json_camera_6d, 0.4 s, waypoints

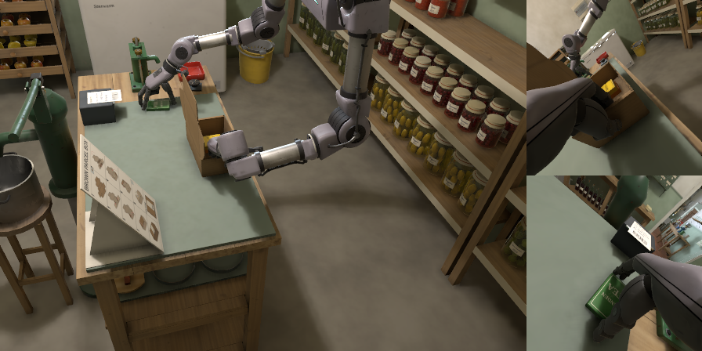R -394 -270 1642, -6 75 66, -94 18 -29, 96, tips 15 -11 123, 26 105 125, 5 106 126, -11 40 66, -27 38 60. L -116 -39 1360, -11 63 77, 28 76 -59, 5, tips 15 -41 123, 22 -61 125, 5 -61 124, -12 -43 55, -28 -40 51. Base. Camera 1726, 6 -75 -66
{"right": {"position": [-0.394, -0.270, 1.642], "rotation": [0.333, 0.636, -0.696, -0.941, 0.175, -0.289], "gripper": 0.096, "thumb": [0.015, -0.011, 0.123], "index": [0.026, 0.105, 0.125], "middle": [0.005, 0.106, 0.126], "ring": [-0.011, 0.040, 0.066], "little": [-0.027, 0.038, 0.060]}, "left": {"position": [-0.116, -0.039, 1.360], "rotation": [0.954, -0.151, 0.260, 0.280, 0.759, -0.588], "gripper": 0.005, "thumb": [0.015, -0.041, 0.123], "index": [0.022, -0.061, 0.125], "middle": [0.005, -0.061, 0.124], "ring": [-0.012, -0.043, 0.055], "little": [-0.028, -0.040, 0.051]}, "base": [0.000, 0.000, 0.000]}

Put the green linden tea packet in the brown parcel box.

{"right": {"position": [-0.393, -0.270, 1.642], "rotation": [0.333, 0.637, -0.696, -0.941, 0.176, -0.289], "gripper": 0.081, "thumb": [0.015, -0.005, 0.125], "index": [0.025, 0.098, 0.126], "middle": [0.005, 0.091, 0.126], "ring": [-0.011, 0.040, 0.066], "little": [-0.027, 0.037, 0.059]}, "left": {"position": [-0.116, -0.038, 1.360], "rotation": [0.954, -0.151, 0.260, 0.280, 0.759, -0.587], "gripper": 0.000, "thumb": [0.017, -0.055, 0.117], "index": [0.021, -0.052, 0.122], "middle": [0.005, -0.053, 0.120], "ring": [-0.012, -0.043, 0.055], "little": [-0.028, -0.040, 0.051]}, "base": [0.000, 0.000, 0.000]}
